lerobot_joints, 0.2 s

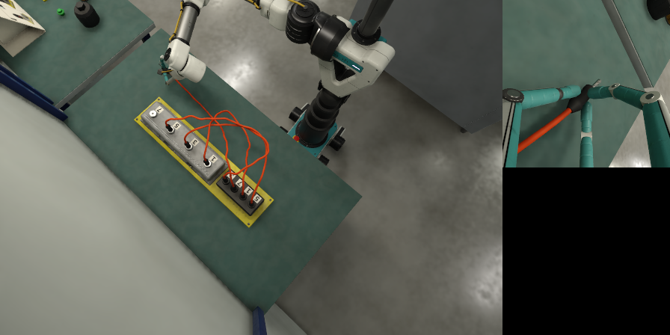R joints 93 92 -95 116 -136 104 -6, 372 -651 49, -1 -73 -68, -89 -30 33, 13, tips 0 -15 198, 8 5 197, -12 7 199. Torso joints 306. Camera 717 91 1141, -19 -15 -97, -61 79 0
{"j1.pos": 93.3, "j2.pos": 92.1, "j3.pos": -94.9, "j4.pos": 115.7, "j5.pos": -136.2, "j6.pos": 104.1, "j7.pos": -6.1, "grip.pos": 7, "thumb_x.pos": 0.0, "thumb_y.pos": -15.1, "thumb_z.pos": 198.2, "index_x.pos": 7.5, "index_y.pos": 4.5, "index_z.pos": 196.8, "middle_x.pos": -12.1, "middle_y.pos": 7.2, "middle_z.pos": 198.6, "t1.pos": 305.6}

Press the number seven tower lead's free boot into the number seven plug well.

{"j1.pos": 96.9, "j2.pos": 96.0, "j3.pos": -90.7, "j4.pos": 114.5, "j5.pos": -128.3, "j6.pos": 101.3, "j7.pos": -7.6, "grip.pos": 0, "thumb_x.pos": 0.0, "thumb_y.pos": -0.6, "thumb_z.pos": 193.5, "index_x.pos": -5.8, "index_y.pos": -3.0, "index_z.pos": 191.2, "middle_x.pos": 5.5, "middle_y.pos": -6.9, "middle_z.pos": 190.7, "t1.pos": 305.6}
